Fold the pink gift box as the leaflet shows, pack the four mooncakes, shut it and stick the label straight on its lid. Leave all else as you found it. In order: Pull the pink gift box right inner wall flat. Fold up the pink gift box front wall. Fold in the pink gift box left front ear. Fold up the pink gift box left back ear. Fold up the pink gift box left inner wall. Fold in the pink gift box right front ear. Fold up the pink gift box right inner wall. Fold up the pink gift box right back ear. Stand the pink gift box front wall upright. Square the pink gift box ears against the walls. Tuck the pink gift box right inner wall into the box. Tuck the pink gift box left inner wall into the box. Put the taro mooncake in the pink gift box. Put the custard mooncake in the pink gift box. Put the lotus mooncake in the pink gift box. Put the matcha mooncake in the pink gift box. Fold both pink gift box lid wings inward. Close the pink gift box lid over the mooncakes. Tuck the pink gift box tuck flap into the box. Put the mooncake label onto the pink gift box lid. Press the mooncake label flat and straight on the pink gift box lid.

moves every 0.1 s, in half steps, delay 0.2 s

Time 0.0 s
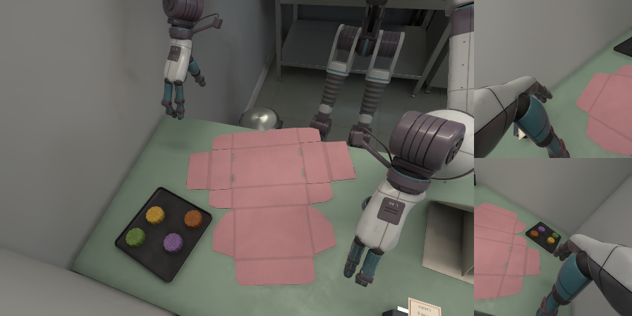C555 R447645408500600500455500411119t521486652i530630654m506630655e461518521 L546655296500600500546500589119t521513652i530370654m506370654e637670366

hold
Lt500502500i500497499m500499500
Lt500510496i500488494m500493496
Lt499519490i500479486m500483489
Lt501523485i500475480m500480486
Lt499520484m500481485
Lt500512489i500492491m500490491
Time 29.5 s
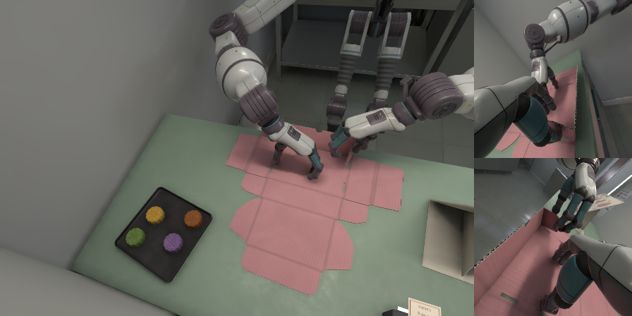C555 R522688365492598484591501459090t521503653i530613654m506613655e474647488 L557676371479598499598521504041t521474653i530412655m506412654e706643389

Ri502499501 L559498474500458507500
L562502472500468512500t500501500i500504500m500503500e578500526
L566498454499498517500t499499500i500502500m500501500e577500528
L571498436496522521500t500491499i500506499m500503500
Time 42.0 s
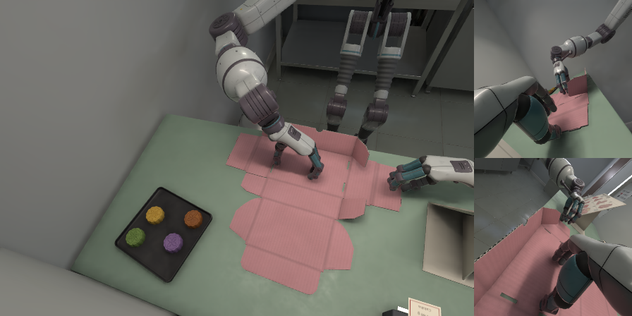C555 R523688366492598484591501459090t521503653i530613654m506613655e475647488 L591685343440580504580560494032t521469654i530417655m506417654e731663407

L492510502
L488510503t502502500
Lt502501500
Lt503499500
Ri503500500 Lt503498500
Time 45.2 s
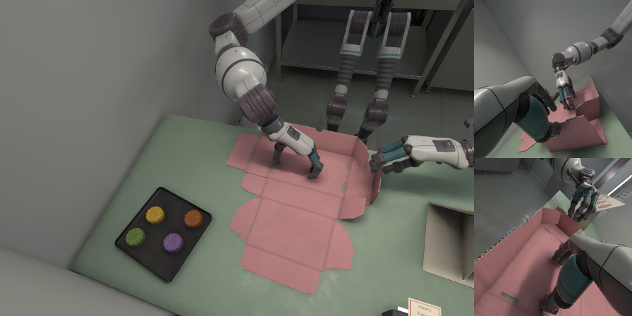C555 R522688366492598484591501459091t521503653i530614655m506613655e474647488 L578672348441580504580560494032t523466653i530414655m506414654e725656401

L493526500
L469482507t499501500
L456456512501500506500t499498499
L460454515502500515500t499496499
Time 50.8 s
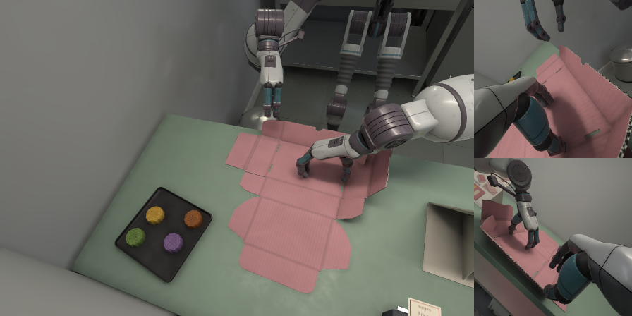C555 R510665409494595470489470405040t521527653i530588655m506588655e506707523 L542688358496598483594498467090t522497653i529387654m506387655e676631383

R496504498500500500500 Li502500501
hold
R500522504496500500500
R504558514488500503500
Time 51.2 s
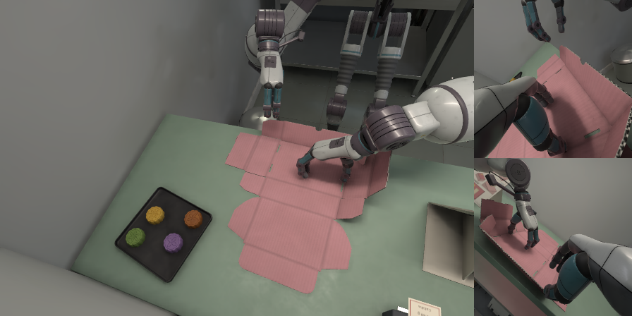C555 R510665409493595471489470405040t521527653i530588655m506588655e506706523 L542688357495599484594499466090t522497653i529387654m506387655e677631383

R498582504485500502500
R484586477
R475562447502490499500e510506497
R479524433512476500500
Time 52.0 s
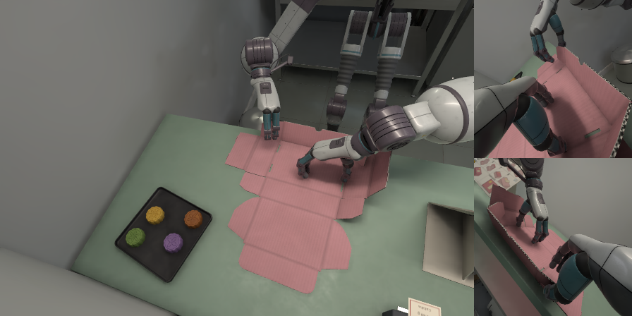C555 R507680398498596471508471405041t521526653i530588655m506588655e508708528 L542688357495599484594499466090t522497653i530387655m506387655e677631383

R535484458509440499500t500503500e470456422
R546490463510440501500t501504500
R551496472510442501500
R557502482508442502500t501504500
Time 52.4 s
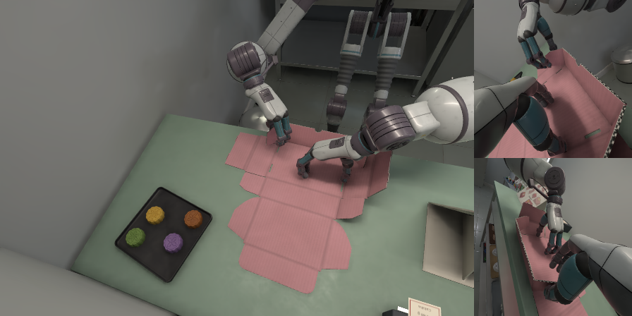C555 R512677390508598480547478414042t520526653i530588655m506588655e498697513 L542688357495599484594499467090t522497653i530387655m506387655e677632383

R531500493505462501500
R482492501502496499500
R446490511497526495500
R441496521494544494500e498522559 Li502499501
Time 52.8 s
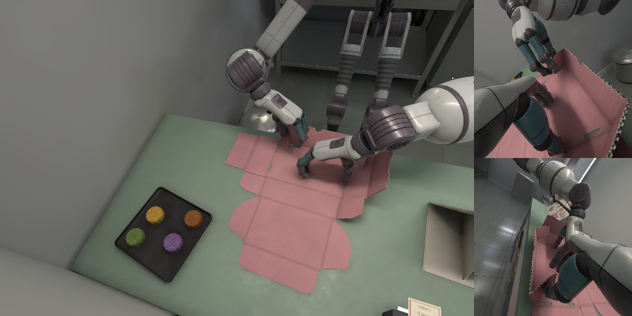C555 R521676387511599488572484433039t521529654i530588655m506588655e496691500 L542688357495599484594500467090t522497653i530387654m506387655e677632383

R432502519490538494500i500496500m500496500
R415498506486518492500t500503499i500497499m500499499
R400496497484502489500t501511498i500493499m500497499
R397502496480496486500t500501500i500498500m500499500 Li502499500
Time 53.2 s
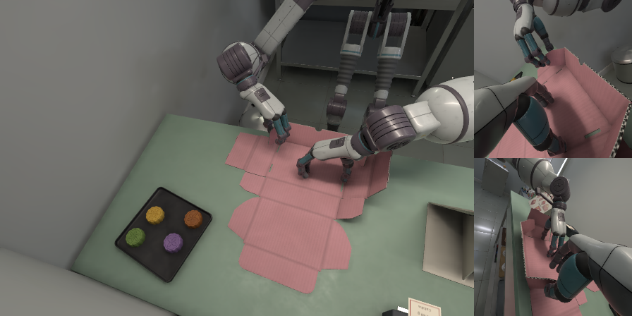C555 R508675391511597480553477419036t521530653i530586655m506586655e495693509 L542688357495598484594500467090t522497653i530387655m506387655e677632383

R399514502479492485500t500501500e506510510
R401528510476490484500t500507499i500495499m500497500 Li502499499
R405538513475488482500t500499500i500501500m500498500
R406544514474488480500
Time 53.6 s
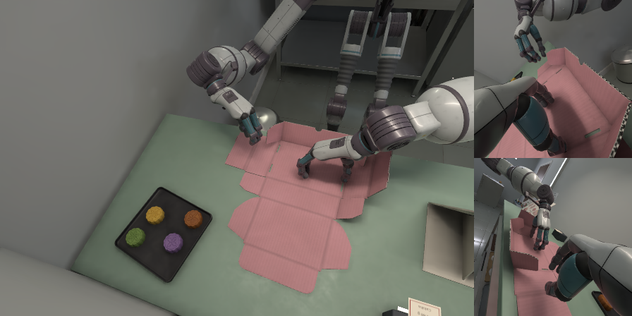C555 R487675390523591467553460425029t522534653i530583654m506585654e494694513 L542688357495599484594500467090t522497653i530387655m506387655e677632383

R426542512482490485500i500503501 Li501499500
R461538505491496493500
R490530499
R501528497
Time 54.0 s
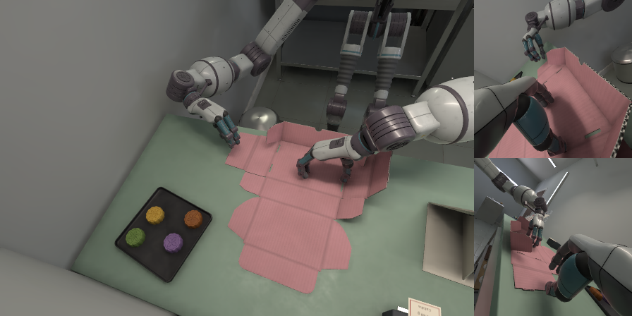C555 R471682393536582455552442437029t521534653i530583655m506583654e496695513 L542688357495599484594499467090t522497653i530387654m506387655e677632383

R501522497 Li502499501
Rt500498501
hold
Rt500494502
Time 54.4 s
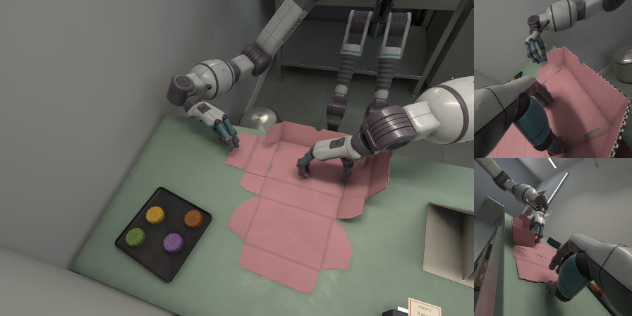C555 R470686393536582454552442437026t522537652i530583655m506583654e497696513 L542688357495598483594499467090t522497653i530387654m506387655e677632383

Rt500492502
R508510493
R517510490t499491502
R525508487t500491502
R527508486t500490502
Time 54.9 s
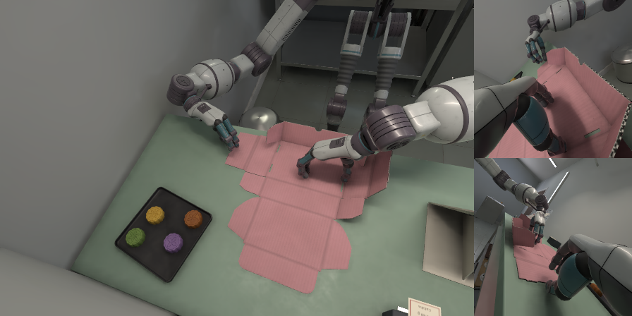C555 R471686393535582455553443437026t521537653i530583655m506583654e497696513 L542688357495598483594499467090t522497653i530387655m506387655e677632383

R521508488
R513510490t502492501
hold
hold
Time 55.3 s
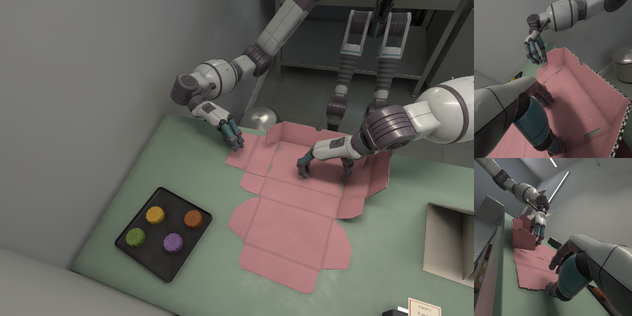C555 R475685391535582455553443437031t519531654i530583655m506583654e498697513 L542688357495598483594499467090t522497653i530387655m506387655e677632383

Rt505497501
R504512495
R504506495t506498501
R506502494t506499500
R506498494t507500500
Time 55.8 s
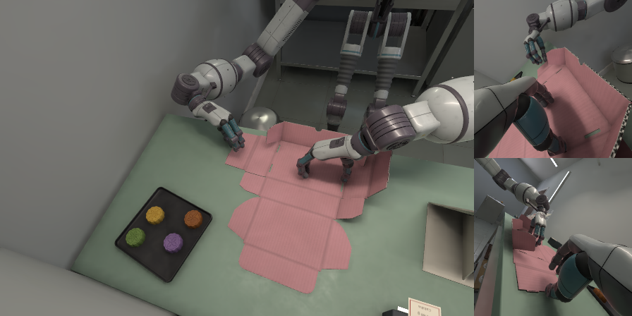C555 R475684391535582455553443437033t519529654i530583655m506583654e498697513 L542688357495598483594499467090t522497653i530387655m506387655e677632383

R504490495t507503500
R505480497t507505500
R505480497t506507499
R505490497t506508499
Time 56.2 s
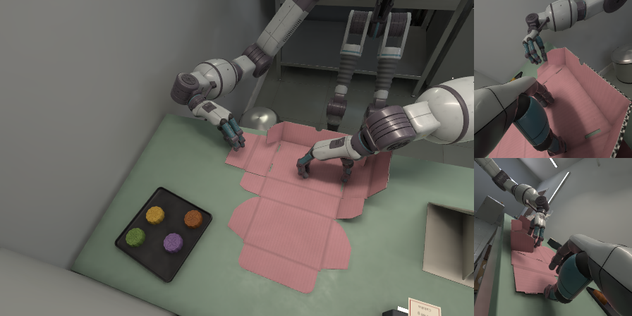C555 R476683390535582455553443437037t520526654i530583655m506583654e498697512 L542688357495599484594500467090t522497653i530387655m506387655e677632383

Rt506509499 Li501498500
Rt506510499
Rt506511499
R508496493t506511498 Li501497500
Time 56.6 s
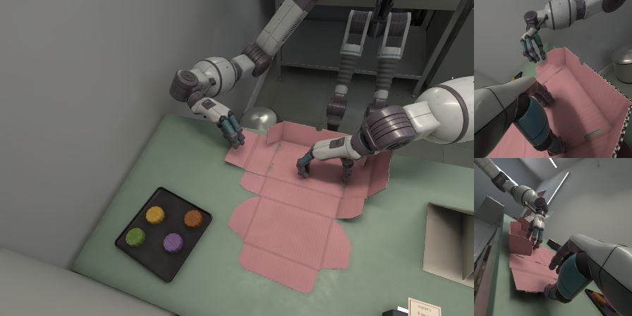C555 R476680391535582455553443437035t521527654i530583655m506583654e497696512 L542688357495599484594499467089t522497653i530388655m506387655e677632383

R511484491t506511498
R517474490t506512498
R522472487
R527476484t505511498
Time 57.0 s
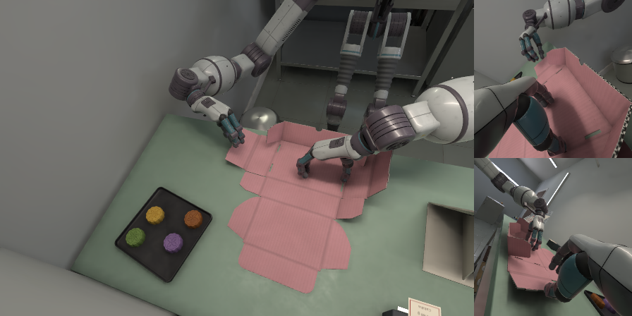C555 R476677390535582455553443437032t522531653i530583655m506583654e496696512 L542688357495599484594499466089t522497653i530388655m506387655e677632383

R532480483 Li501496500
R535484481
R539488479t503504500 Li501496499
R541494478t501501500
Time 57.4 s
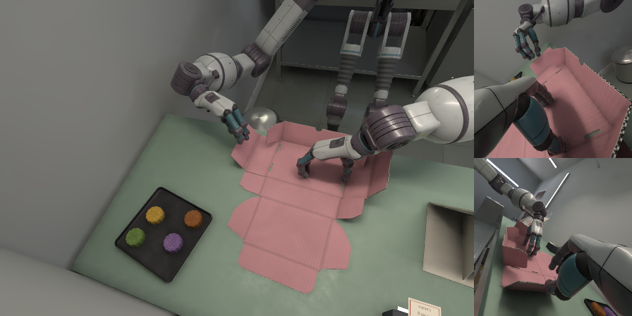C555 R481671388535582455553443437024t524539652i530583655m506583654e496695510 L542688357495599484594499467090t522497653i530387655m506387655e677632383

R541500478t500498501
R525516487t499493501i500503500m500503501 Li501498500
R494540501t498489501i500505500m500505501
R473560509t498488501m500505500e513516513
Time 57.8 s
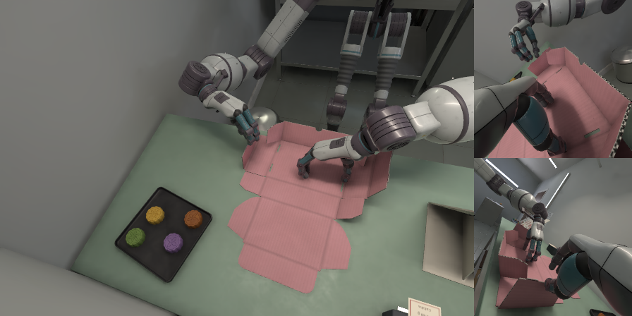C555 R489669385535582455553443437023t525539652i530583655m506583654e498696508 L542688357495599484594499466090t522497653i530386654m506387655e677632383

R471570510t498491500e515518514
R493548500t498495500 Li501498501
R520504486503500501500t499497500
R536466478499500498500t499501500
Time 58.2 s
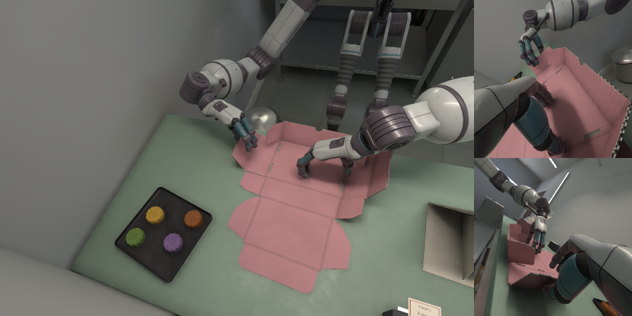C555 R485681387536582455552442437042t522526653i530588655m506588654e501699510 L542688357495599484594499466090t522497653i530387654m506387655e677632383

R540454481491500493500
R539460484486500488500t500505500
R543464482481500484500t501506500
R549474477481500484500t502507500
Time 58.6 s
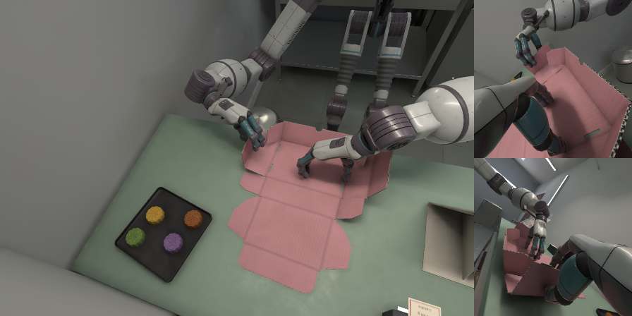C555 R492674384538579452551439439045t520523653i530588655m506588654e502700508 L542688357495599484594499466090t522497653i530387655m506387655e677632383

R561486473482500485500t504507499i500498500
R534496459491494489500t505512499i500494499m500497499 Li502494499
R478504441502486496500t507519497i500489497m500494498 Li503493499
R430504425510480506500t504517497i500489497m500493498 Li503493499
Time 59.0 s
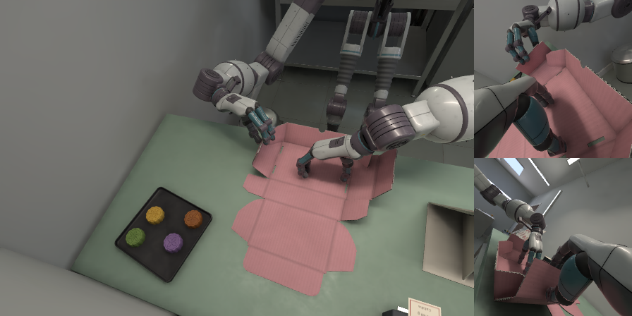C555 R501666381544570444546428447044t516524653i530587655m506589655e509704505 L542688358495598483594499467088t522497653i529390655m506387655e677631383

R414506419515480514500t502514497i500492498m500494499
R422512423517484518500t501504499i500498500 Li502495500
R432526433518488519500t500496502i500502502m500499501
R447550457514492515500t499488504i500509503m500502502 Li501494500
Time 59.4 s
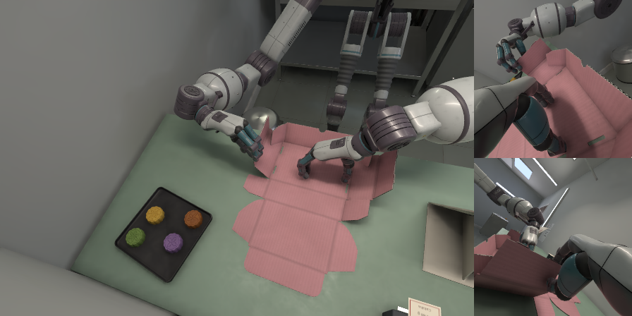C555 R489668366547577456557436449015t523543650i530575652m506582653e501690489 L542688357495599484594499467089t522497653i530388654m506387655e677631383

R460578487504496507500t499491503
R474584506497500499500
R486558508i500501500 Li501494500
R496522500500502500500
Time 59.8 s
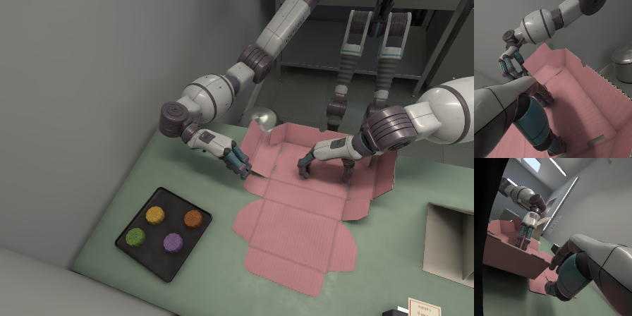C555 R479679360544582464564443448029t521533653i530583655m506583655e496675477 L542688357495599484594499467090t522497653i530387655m506387655e677631383

hold
hold
hold
L497502499500500500500i501495499
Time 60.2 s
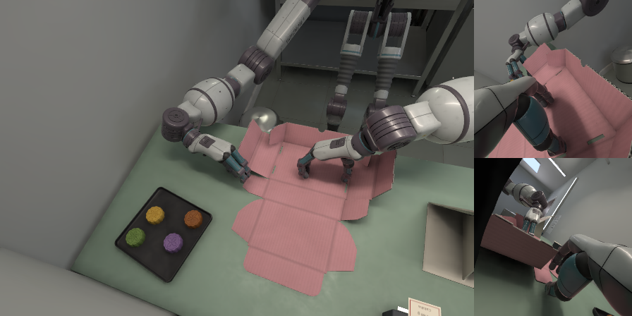C555 R479684360544582463563442448030t521533653i530583655m506583655e497678479 L542688357495599484594499466090t522497653i530386655m506387655e677632383

hold
Li501498499
Li499503500
L500500500i499504501
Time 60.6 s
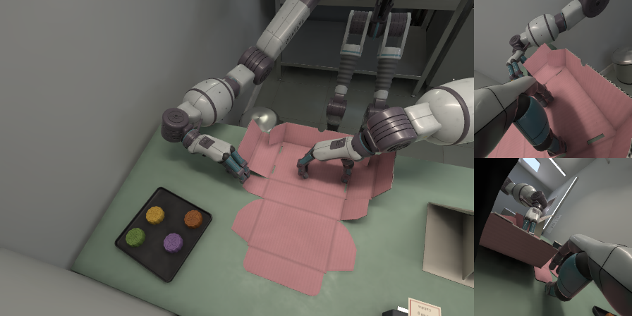C555 R478684360544582463563443448030t521533653i530583655m506583655e497678479 L542688357494599484594500466093t522497653i531382654m506387655e678632383

Li499505501
R500502500499500498500 L500506500498500497500
R500502500497500495500 L499512503499500494500i500503500
R500508500497500495500 L501516502499500494500
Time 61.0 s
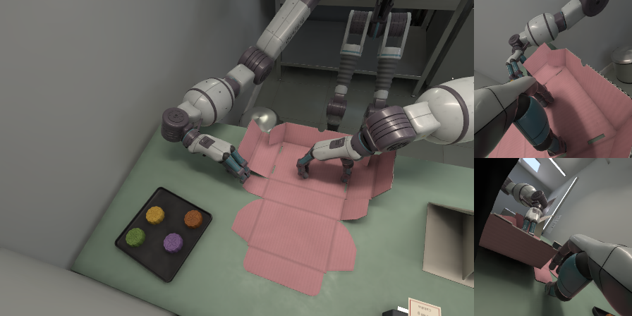C555 R478684360544582463563443448030t521533653i530583655m506583655e497678479 L542688357495599484594500466091t522497653i530385655m506387655e677632383

R499520498498500497500 Li500503500
R499522498 Li501503500
L502516499
Li502504501
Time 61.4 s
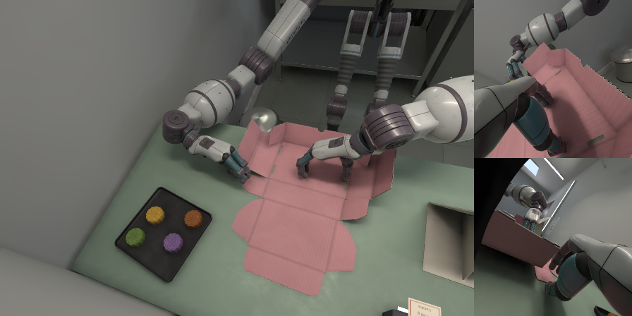C555 R478685360547580461561440449027t522535653i530583655m506583655e498679479 L542688358496598483594498467091t522497653i529385654m506387655e677631383

Rt500495501
Rt500494501 L502514499499502494500i502504501
R510508489t500493501
R525506480t500492501 Li502505501
R538506475
R540506474t500493501
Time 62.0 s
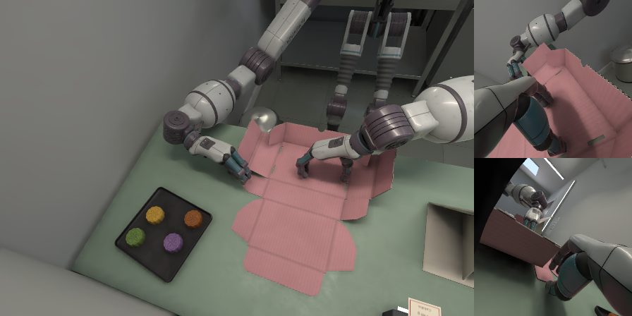C555 R480685359546580462562440449027t522536653i530583655m506583655e498679479 L542688358496598483594498466090t522497653i529386654m506387655e677631383

R532508479t500493501 Li503505501
hold
R508512493
Rt502498501 Li502501500
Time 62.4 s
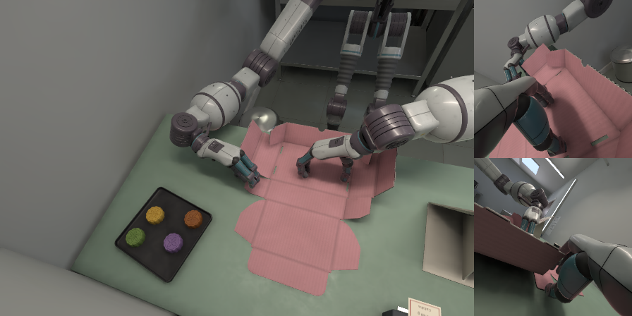C555 R486685356546580462562440449033t520530653i530583655m506583655e501680477 L542688358496598483594498466089t522497653i530389655m506387655e677631383

hold
R508512493t502499501 Li501500500
R511512491t503499501 Li501499500
R513514490t503500501
Rt504501501 Li501498500
Rt504502501 Li501497501
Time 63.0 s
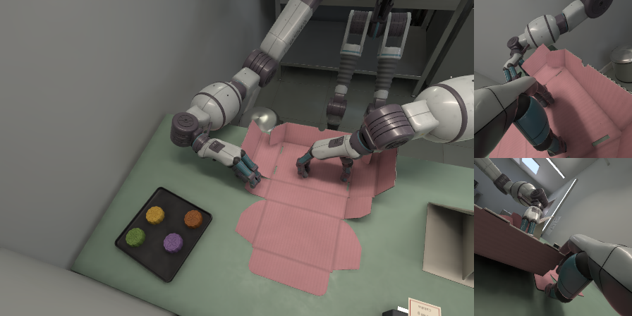C555 R486684355546580462562440449033t520530653i530583655m506583655e501681476 L542688358496598483594498466088t522497653i530390655m506387655e677631383

Li501496501
Rt505503500
R507506491 L501520497i500494499
R504494488t506504499 L499524498
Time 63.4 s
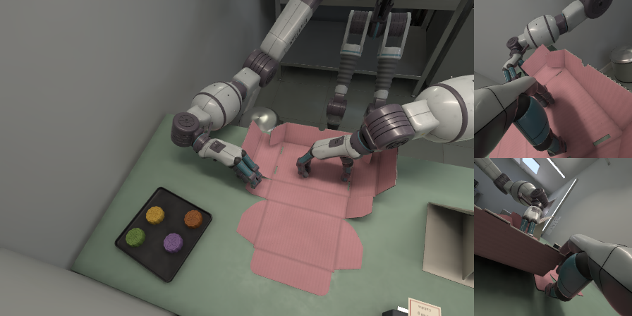C555 R487684355545580462562441449033t519530654i530583655m506583655e501681476 L542688358496598483594498466088t522497653i530391655m506387655e677631383

R504480488 Li500493499
R507468491t505508499
R511466491t504510498 Li500492499
R517466490t504511498
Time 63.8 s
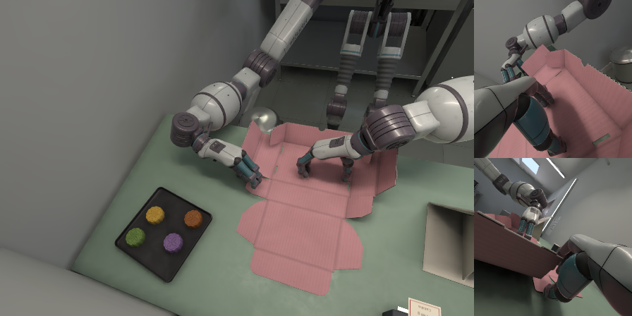C555 R487682354546580462562440449037t521526654i530583655m506583655e501680475 L542688358495599484594499465088t522497653i530390655m506387655e677632383

R525468487t504511498 Li500492499
R532468483t503510498 Li501491500
R535474481t502508499
R538478482 Li501491500
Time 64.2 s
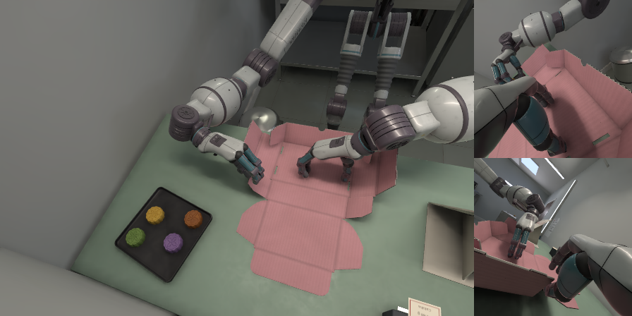C555 R490674353546580462562440449031t523532653i530583655m506583655e501678474 L542688358495599484594499465089t522497653i530389654m506387655e677632383

R535486484t499502500 Li501491499
R529492485t499500500
R500496493503496505500t499495500i500503500m500504500
R462498502511490514500t498491500i500505500m500505500
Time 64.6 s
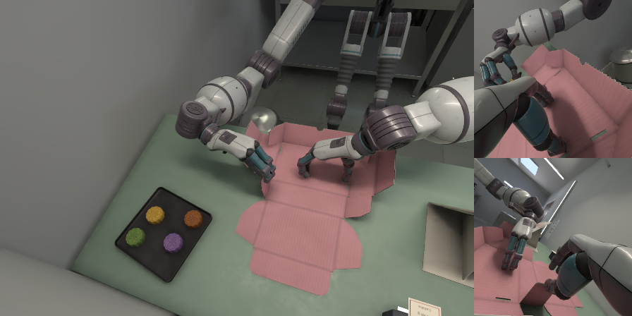C555 R498668350546580462562440449024t524538652i530583655m506583655e503679472 L542688358495599484594499466091t522497653i530384655m506387655e677632383

R432512510515490517500t498490501 Li501496499
R427540514513496513500
R451568511508500509500 Li500497500
R480582502t499500500 Li500497500
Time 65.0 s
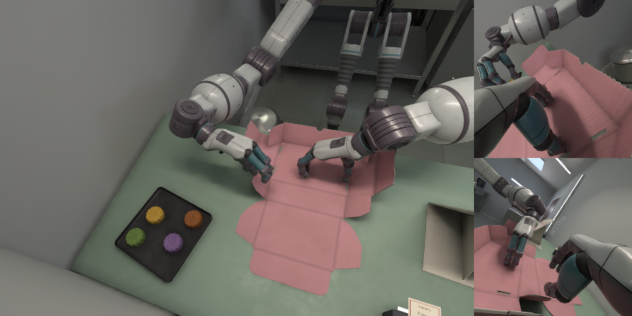C555 R492668351541585469569448449037t522530653i530587655m506588655e499672469 L542688358495599484594499466091t522497653i530384654m506387655e677632383

R515568491 Li500497500
R542534480 Li501497500
R549494477
R544474481t500501500m500499500 Li501498500
